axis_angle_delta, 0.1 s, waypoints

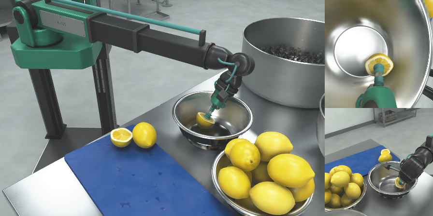R 536 672 37, 20 -47 -86, -15 -88 44, 0. Camera 1295 557 618, -81 -3 -58, -3 100 0

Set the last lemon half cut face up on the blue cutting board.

position: 0.1 -0.1 -0.2; rotation: 0.64 0.21 -0.74 0.9
